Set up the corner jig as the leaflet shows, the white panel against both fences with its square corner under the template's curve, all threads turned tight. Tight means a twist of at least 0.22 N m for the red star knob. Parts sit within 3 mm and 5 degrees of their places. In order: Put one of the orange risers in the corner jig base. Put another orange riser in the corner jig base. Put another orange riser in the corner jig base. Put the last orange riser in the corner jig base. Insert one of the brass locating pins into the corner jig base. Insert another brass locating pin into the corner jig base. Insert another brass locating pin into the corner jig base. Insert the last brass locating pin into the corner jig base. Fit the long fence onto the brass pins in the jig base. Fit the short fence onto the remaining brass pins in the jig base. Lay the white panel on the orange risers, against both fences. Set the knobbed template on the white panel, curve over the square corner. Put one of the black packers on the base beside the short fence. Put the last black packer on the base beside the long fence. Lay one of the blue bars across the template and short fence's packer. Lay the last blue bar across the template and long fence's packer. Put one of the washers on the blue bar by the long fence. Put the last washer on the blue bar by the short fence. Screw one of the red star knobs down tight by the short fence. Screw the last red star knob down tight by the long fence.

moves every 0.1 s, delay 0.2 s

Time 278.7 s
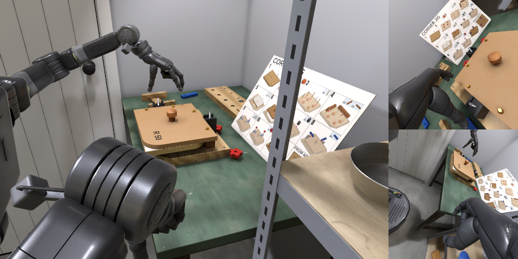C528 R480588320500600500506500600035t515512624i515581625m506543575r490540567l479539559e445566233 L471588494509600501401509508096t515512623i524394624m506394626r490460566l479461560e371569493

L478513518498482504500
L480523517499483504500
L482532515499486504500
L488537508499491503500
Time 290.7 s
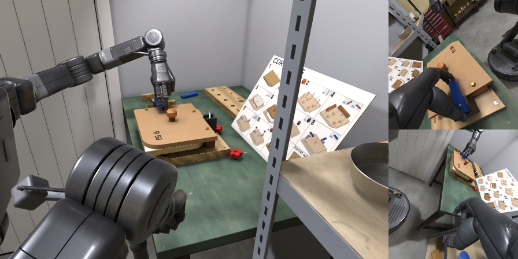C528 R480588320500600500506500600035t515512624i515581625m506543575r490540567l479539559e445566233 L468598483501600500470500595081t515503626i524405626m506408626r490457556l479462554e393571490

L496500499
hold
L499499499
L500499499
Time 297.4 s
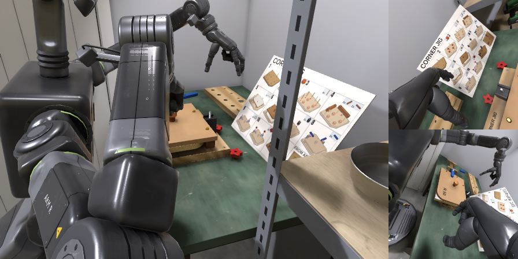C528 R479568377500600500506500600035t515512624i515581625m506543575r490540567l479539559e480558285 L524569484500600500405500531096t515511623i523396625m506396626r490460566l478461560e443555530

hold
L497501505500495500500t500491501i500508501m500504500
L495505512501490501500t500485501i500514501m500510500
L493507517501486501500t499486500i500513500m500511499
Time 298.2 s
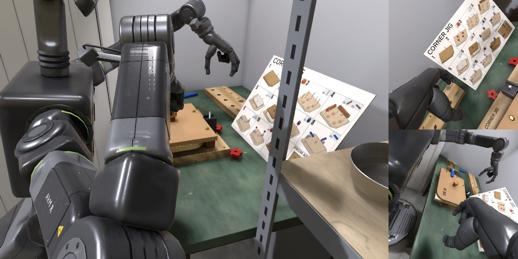C528 R479568377500600500506500600035t515512624i515581625m506543575r490540567l479539559e480558285 L522572492498600501400498509067t515493624i523413626m506409625r490460566l478461560e439556532

L492508522501481502500t500497500i500503500m500505500
L492508522501481501500t500497500m500503500
L491509522501481501500t500496500i500504500m500502500r500500499l500500499
L491509522502481502500t500499500i500501500m500501500r499500500l501500500e494498502
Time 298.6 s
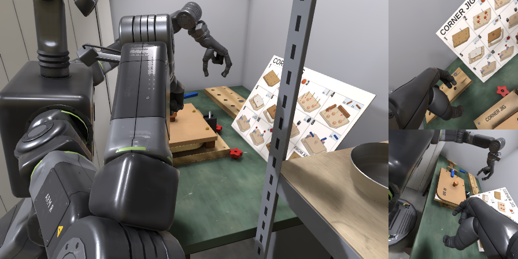C528 R478568377500600500506500600035t515512624i515581625m506543575r490540567l479539559e480558285 L519576501495600501402496480050t515486624i523421626m506421625r490460566l478461560e435557534

L492509521502481502500t500496500i500502500m500503500r500500499
L492509521501481502500t501500500i500499500m500500499r500500501
L492509522501481502500t500501500m500499500
L492509523501481501500t500501500m500499500
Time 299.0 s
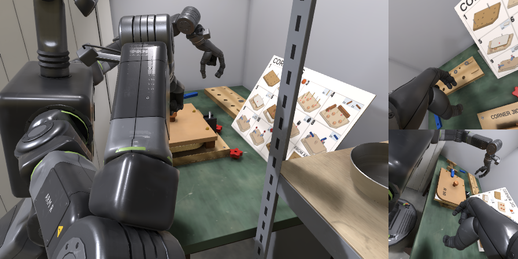C528 R478568377500600500506500600035t515512624i515581625m506543575r490540567l479539559e480558285 L516580511493600502412495453044t515483624i523424626m506423625r490460566l479461560e432557535

L492509522502481501500
L492509522502481502500
L492508521501481502500
L492509521501481502500
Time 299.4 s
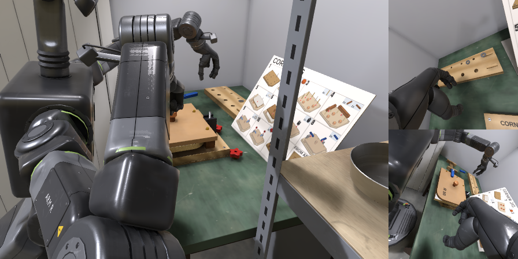C528 R478568377500600500506500600035t515512624i515581625m506543575r490540567l479539559e480558285 L512585521491600501429494430046t515484624i523423626m506422625r490460567l479461560e431558536

L492509522502481501500e500500500
L492509522502481501500e500500500
L492508522501481501500e500500500
L491509522501481502500
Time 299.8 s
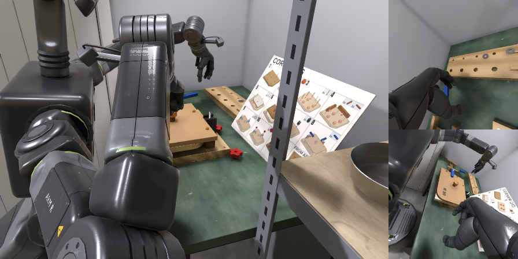C528 R478568377500600500506500600035t515512624i515581625m506543575r490540567l479539559e480558285 L509589530488599499452494413046t515484624i523422626m506422625r490460567l479461560e431559536

L492508522501481502500
L492509521501481502500
L492509521502481502500e505499498
L492509522502481502500e503495498
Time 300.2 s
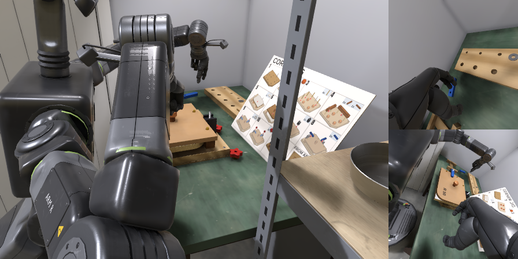C528 R478568377500600500506500600035t515512624i515581625m506543575r490540567l479539559e480558285 L506593540487599497479494402046t515484624i523422626m506422625r490460567l479461560e432559536

L492508522501481501500e502493498
L491509522501481501500e505491497
L492508522502481501500e506490496
L492508522502481501500e509495496
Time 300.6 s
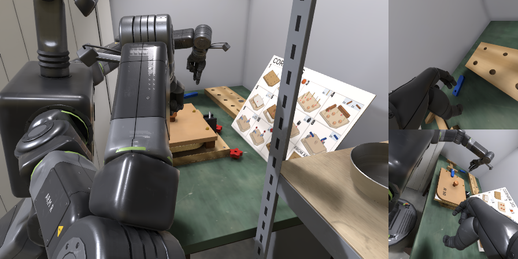C528 R478568377500600500506500600035t515512624i515581625m506543575r490540567l479539559e480558285 L503598549485599494507495400046t515484624i523422626m506422625r490460567l479461560e433558535

L491509521501481502500e508503497
L491509521501482502500e510500496
L493510521501482501500e511499495
L493512518502484500500e511503496
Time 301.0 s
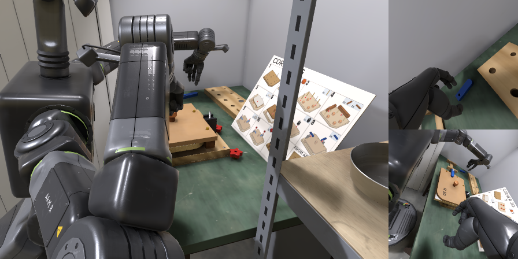C528 R478569377500600500506500600035t515512624i515581625m506543575r490540567l479539559e480558285 L499602559485598492536498407046t515484624i523422626m506422625r490460567l479461560e436556534

L494519514501488501500e510510497
L496519508501493501500e506508498
L498518503
L499510500
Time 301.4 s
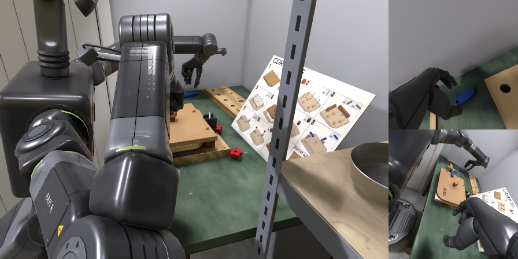C528 R478568377500600500506500600035t515512624i515581625m506543575r490540567l479539559e480558285 L497609566485598490555500416046t515484624i523422626m506422625r490460567l479461560e441558532

hold
hold
hold
L501506498t500497500i500503500m500503500
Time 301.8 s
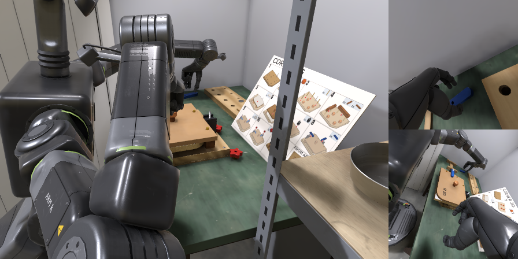C528 R478568377500600500506500600035t515512624i515581625m506543575r490540567l479539559e480558285 L497613567485598490555500417046t515484624i523422626m506422625r490460567l479461560e441560532

L502513497500500499500t500495500i500505500m500505500
L501516497t500495500i500505500m500505500
L500513499t500496500i500506500m500505500
L499508499t500496500i500506500m500505500
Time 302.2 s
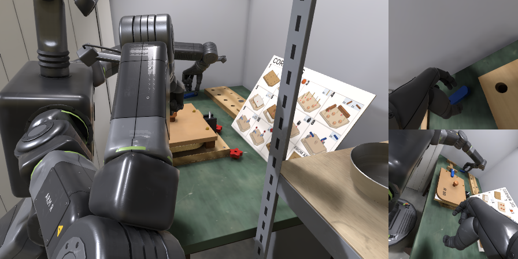C528 R479568377500600500506500600035t515512624i515581625m506543575r490540567l479539559e480558285 L498617566486599490555500417039t515481624i523426626m506426625r490460567l479461560e442561532

Lt500496500i500506500m500505500
Lt500496500i500506500m500505500
Lt500496500i500506500m500505500
Lt500496500i500506500m500505500
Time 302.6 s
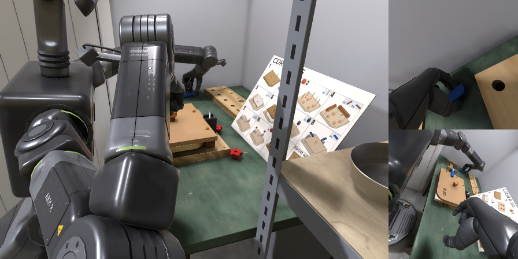C528 R478568377500600500506500600035t515512624i515581625m506543575r490540567l479539559e480558285 L498620566486599491555500417028t515476624i523433626m506432625r490460567l479461560e442563532

L500499500t500495500i500507500m500505500
Lt500499500i500502500m500501500
Lt500491497i499505498m500503498r500500498l500500499
Lt501482495i499508497m500507497r500500497l500500497
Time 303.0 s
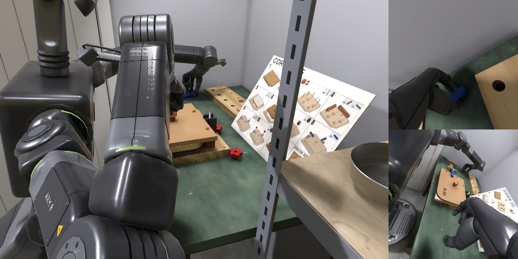C528 R478568377500600500506500600035t515512624i515581625m506543575r490540567l479539559e480558285 L498620566486599491555500417021t515474625i524438626m506437626r490460567l479461560e442563532

Lt502477493i498511496m500509496r500500497
Lt502479493r500500497l501500497
Lt502478493i498512496m499511496r500500497l501499497
Lr500500497
L499497499r500500497l500500498
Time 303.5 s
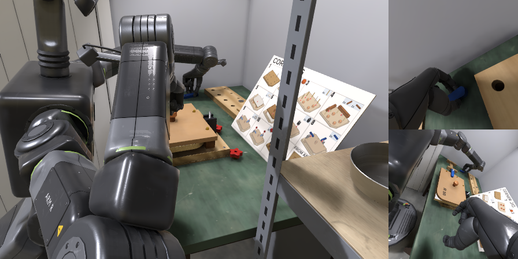C528 R478568377500600500506500600035t515512624i515581625m506543575r490540567l479539559e480558285 L498620566486599490555500417019t515471624i523438626m507437625r490460563l479461557e442563532

L499489498500501500500r500500497l500500498
L499480496500503500500
L499479490500508500500
L500483484500514500500r500499498l500499499
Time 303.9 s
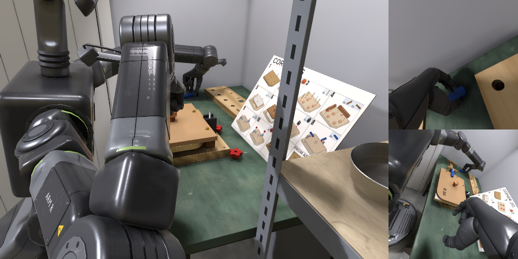C528 R479568377500600500506500600035t515512624i515581625m506543575r490540567l479539559e480558285 L498619566486599490555500416018t515471624i523438626m506437625r490460559l479461554e442563532

L503488481500517500500
L506491480500518500500
L508493480499519500500r499499499l500499499e493493502
L509493480499520500500
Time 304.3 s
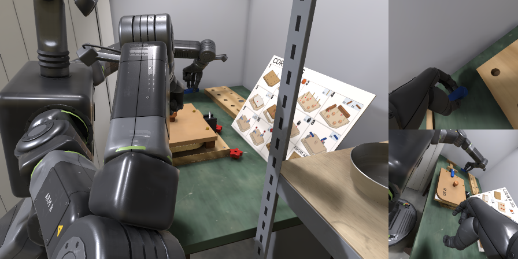C528 R478568377500600500506500600035t515512624i515581625m506543575r490540567l479539559e480558285 L499612560484599493539500408018t515471624i523438626m506437625r490459557l479460552e437559534

L509493480500519500500
L510493481500519500500r500498499
L510493481500519500500
L510493481500519500500
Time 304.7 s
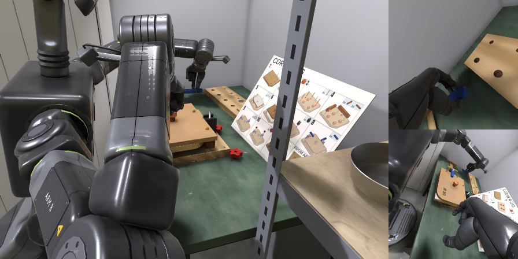C528 R479568377500600500506500600035t515512624i515581625m506543575r490540567l479539559e480558285 L502609552483598498511500401018t515471624i523438626m506437625r490459556l478459551e434557535

L510492481500519500500
L510492481499519499500e498494500
L509493480499519499500
L508493480500519500500
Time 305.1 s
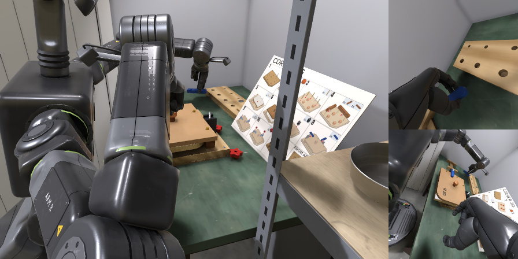C528 R479568377500600500506500600035t515512624i515581625m506543575r490540567l479539559e480558285 L507607544482598503482500402018t515471624i523438626m506437625r490457556l478459551e433556535

L508493481500519500500
L508493481500519500500
L507493481500519500500
L506493480500520500500
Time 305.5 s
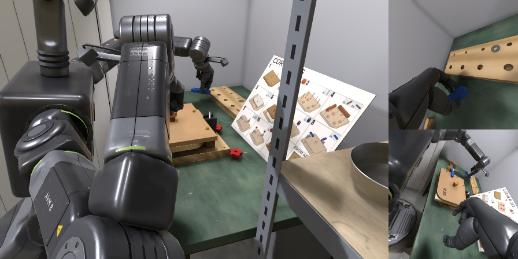C528 R478568377500600500506500600035t515512624i515581625m506543575r490540567l479539559e480558285 L511604536484598508455500411018t515471624i523438626m506437625r490457556l478459551e432555535

L505493480500519499500
L504492479499519499500e495496502
L503493479499519500500
L502493479500520500500
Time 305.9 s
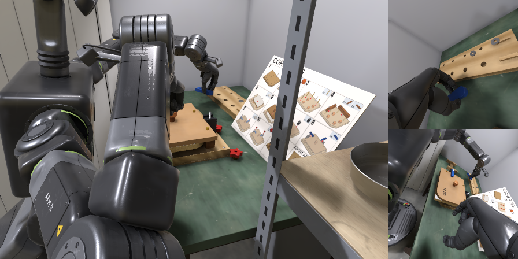C528 R479568377500600500506500600035t515512624i515581625m506543575r490540567l479539559e480558285 L514602527487598512431500428018t515471624i523438626m506437625r490457556l478459551e430554536

L501493479500519500500
L500493478500519500500
L499493478500519500500
L498493478500519500500
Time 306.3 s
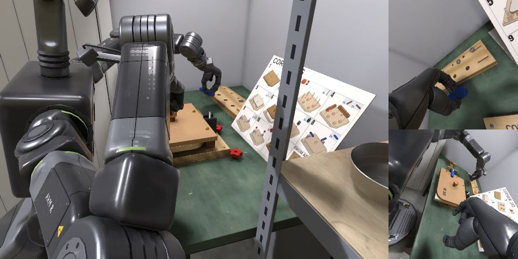C528 R478568377500600500506500600035t515512624i515581625m506543575r490540567l479539559e480558285 L516599518491598515413500450018t515471624i523438626m506437625r490457556l478459551e428554536

L497493477499520500500
L496493477499519499500e493498501
L495493477500519500500e494496501
L494493477500519500500
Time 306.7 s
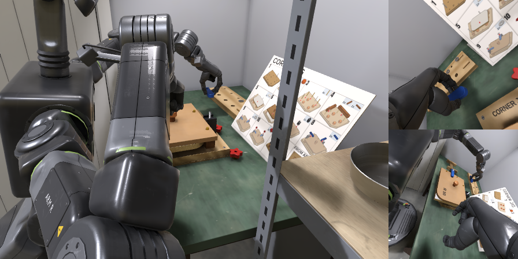C528 R478568377500600500506500600035t515512624i515581625m506543575r490540567l479539559e480558285 L515597509496598517403500478018t515471624i523438626m506437625r490457556l478459551e426554537

L494493477500519500500
L493494477500519500500
L492493476499519500500
L492493476499519500500
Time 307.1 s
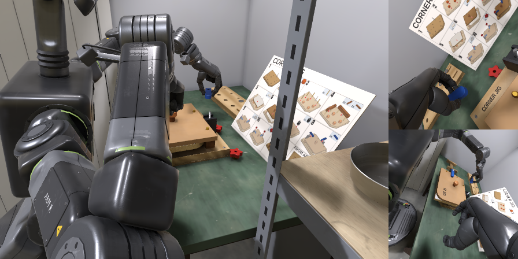C528 R478568377500600500506500600035t515512624i515581625m506543575r490540567l479539559e480558285 L513594499501598518400500506018t515471624i523438626m506437625r490457556l478459551e424553537

L491493476500519500500
L491493476500519500500
L491493476499520500500
L491493476499519500500e501497499
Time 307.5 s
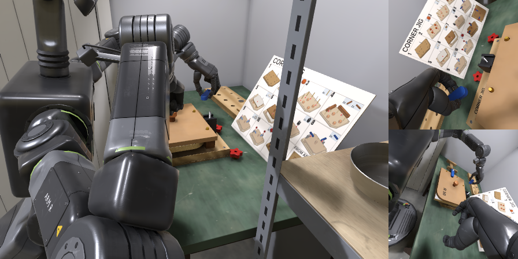C528 R478568377500600500506500600035t515512624i515581625m506543575r490540567l479539559e480558285 L510592488506598517406500534018t515471624i523438626m506437625r490457556l478459551e424553538

L490494476500519500500
L490493476500519500500
L491493476500519500500
L492493477500519500500
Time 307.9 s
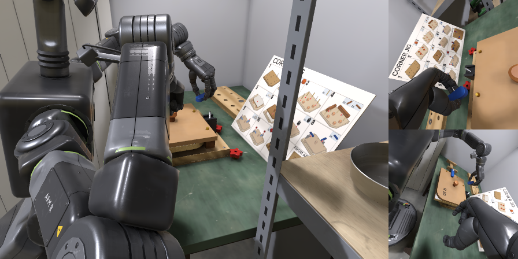C528 R478568377500600500506500600035t515512624i515581625m506543575r490540567l479539559e480558285 L506589478510598514420500560018t515471624i523438626m506437625r490457556l478459551e425553537

L493494477500520500500
L495494477499520500500
L497494479499519500500
L499495480500518500500e517497494
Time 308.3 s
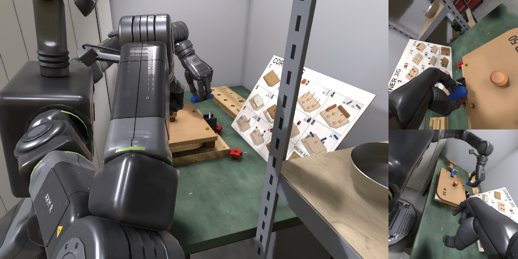C528 R478568377500600500506500600035t515512624i515581625m506543575r490540567l479539559e480558285 L503586468514598511441500580018t515471624i523438626m506437625r490457556l478459551e429553536

L500501482500516500500e516498493
L500508486500513500500
L500514492500508500500
L499515498
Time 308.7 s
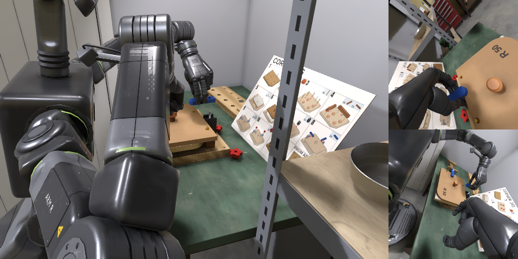C528 R478568377500600500506500600035t515512624i515581625m506543575r490540567l479539559e480558285 L502585459517598507464500593018t515471624i523438626m506437625r490457556l478459551e435552533

L499510500
L499503501
hold
hold
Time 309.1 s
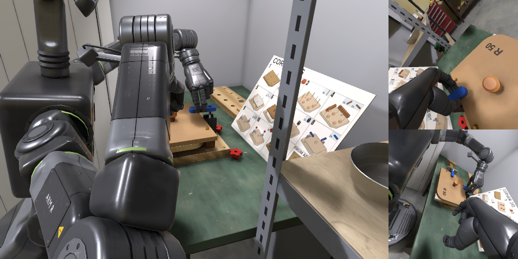C528 R479568377500600500506500600035t515512624i515581625m506543575r490540567l479539559e480558285 L502591456517598505471500596018t515471624i523438626m506437625r490457556l478459551e437555533

Lt503479493m500511495l501501502
hold
Ll501501502
Ll501502501
hold
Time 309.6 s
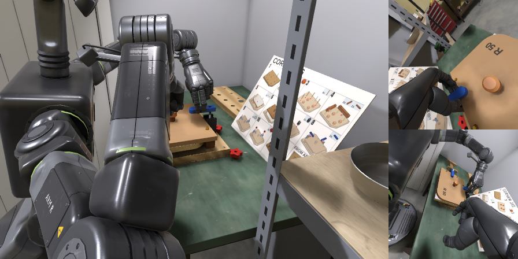C528 R478568377500600500506500600035t515512624i515581625m506543575r490540567l479539559e480558285 L502591457517598505471500596018t516472624i523438626m507438625r490457556l479459552e437555533

Ll501501501
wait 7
L500499500
L501499500499500499500
hold
hold
L499500500
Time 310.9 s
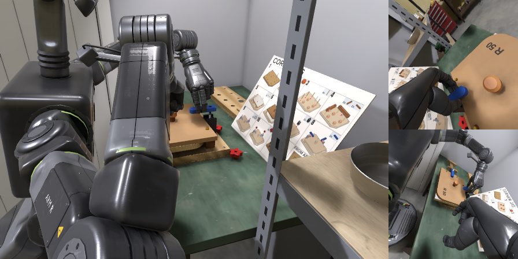C528 R478568377500600500506500600035t515512624i515581625m506543575r490540567l479539559e480558285 L503591456518598505471501596018t516472624i523438626m507438625r490457556l479461554e437555533

L499502500
L499502501
L499502501
L499501500
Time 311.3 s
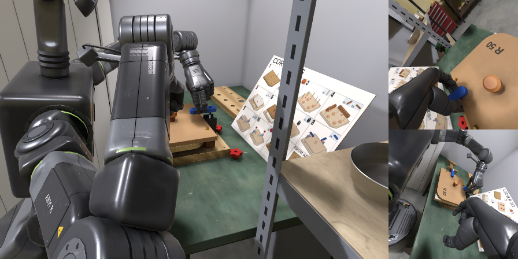C528 R478568377500600500506500600035t515512624i515581625m506543575r490540567l479539559e480558285 L503592456518598504471501596018t516472624i523438626m507438625r490457556l479461554e437556533

L499501500
L499501500
L499502500
L499502500
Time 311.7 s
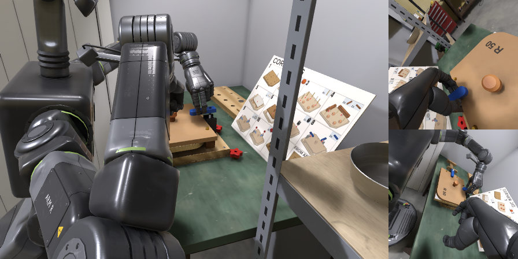C528 R478568377500600500506500600035t515512624i515581625m506543575r490540567l479539559e480558285 L503593456518598504471501596018t516472624i523438626m507438625r490457556l479461554e437556533

L500503500
L500504500
L499504500
L499504501
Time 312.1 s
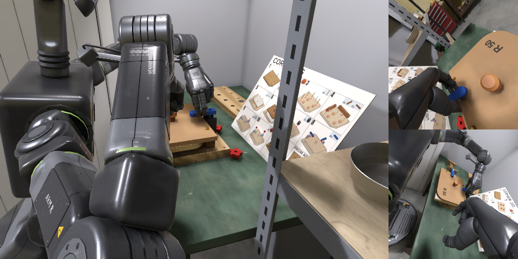C528 R478568377500600500506500600035t515512624i515581625m506543575r490540567l479539559e480558285 L503595456518598505471501596018t516472624i523438626m507438625r490457556l479461554e437557533

L499504501
L499504500
L499504500
L499504500
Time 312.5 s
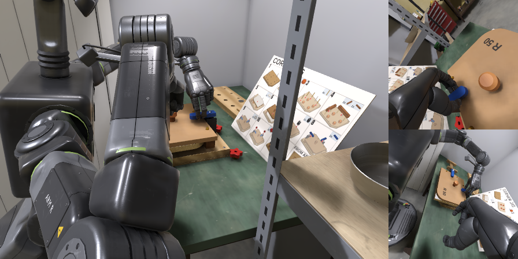C528 R478568377500600500506500600035t515512624i515581625m506543575r490540567l479539559e480558285 L503597457518598504471501596018t516472624i523438626m507438625r490457556l479461554e437558534

L499504501
L500498500
L500498501
hold
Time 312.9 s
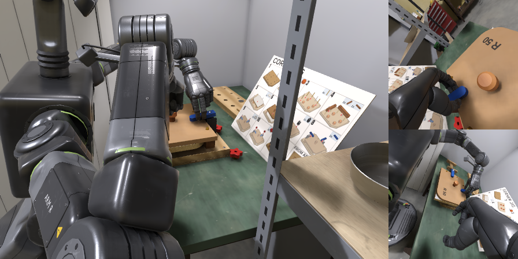C528 R478568376500600500506500600035t515512624i515581625m506543575r490540567l479539559e480558285 L503598456518598505471501596018t516471624i523438626m507438625r490457556l479461554e437558534

hold
hold
L499499500
hold
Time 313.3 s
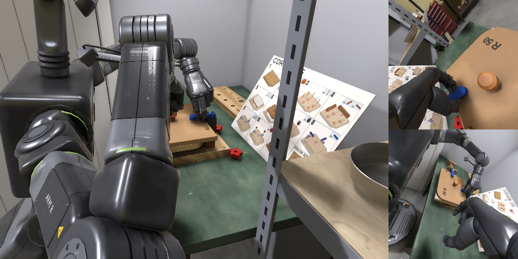C528 R478568377500600500506500600035t515512624i515581625m506543575r490540567l479539559e480558285 L503598457518598504471501596018t516472624i523438626m507438625r490457556l479461554e437559534

L500499499
hold
L499500500
L499500501
L498500502
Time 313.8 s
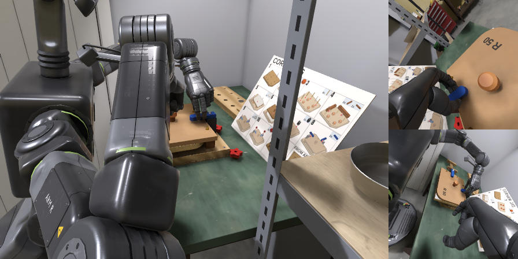C528 R478568377500600500506500600035t515512624i515581625m506543575r490540567l479539559e480558285 L503598456518598504471501596018t517472624i523438626m507438625r490457556l479461554e437558534

L498499502
L499499501
L500500500
L500502499
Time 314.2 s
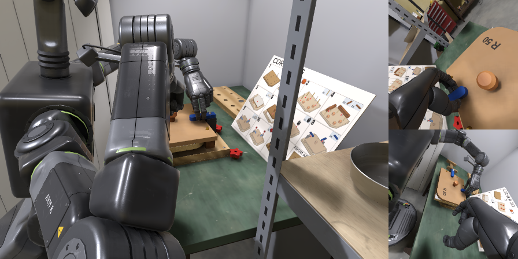C528 R478568377500600500506500600035t515512624i515581625m506543575r490540567l479539559e480558285 L503598457518598504471501596018t516472624i523438626m507438625r490457556l479461554e437559534

L500503500
L499504500
L499503500
L499499500
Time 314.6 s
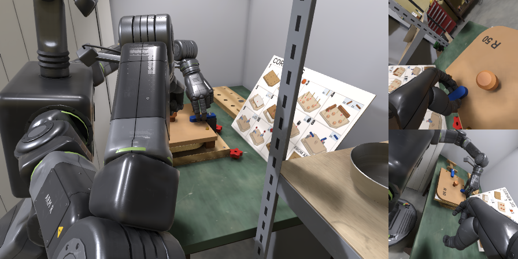C528 R478568377500600500506500600035t515512624i515581625m506543575r490540567l479539559e480558285 L503599456518598504471501596018t516472624i523438626m507438625r490457556l479461554e437559534

hold
Ll500501501
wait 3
Lt502481494i498511497m499510496
L499498500t501491498i499505499m500504499
Lt500501500i501500500m500499500
Li500499500
Lt500501500i500498500m500498500
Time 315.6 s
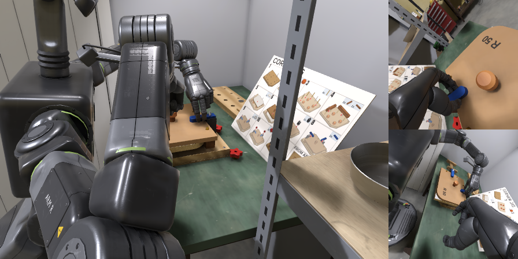C528 R478568377500600500506500600035t515512624i515581625m506543575r490540567l479539559e480558285 L503599456518598505471501596019t517472624i523438626m507438625r490457556l479462554e437559534

L499497501t500501500i499498500m500498500
L499490501t500503500i500496500m500496500
L500482500t499506500i500492500m500493500r500502504l500500502
L500477500t499504500i500493499r500501503
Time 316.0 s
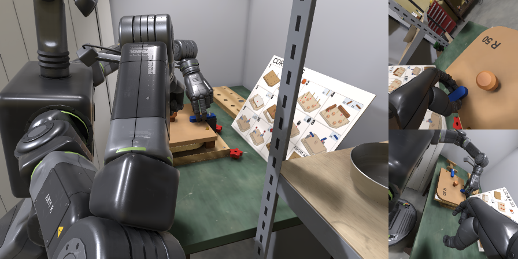C528 R478568377500600500506500600035t515512624i515581625m506543575r490540567l479539559e480558285 L503599456518598504471501596023t516474624i523436626m507435625r490457556l479462554e437559534

L499476500i500496499r500502507l500499504
L498485500r500500504
L499494500r500500504l501499503
Lm499500500r500500502
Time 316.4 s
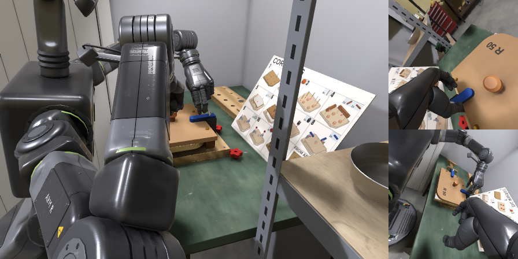C528 R478568377500600500506500600035t515512624i515581625m506543575r490540567l479539559e480558285 L503590457518598504471501596035t516479624i523428625m507429625r490459560l478462557e437556533

Lr500500502
hold
Lt499503500i500495501m500504498r500501501
Lt499513502i498484502m499517486r500501501
Lt500524501i496477501m499527468r500501501
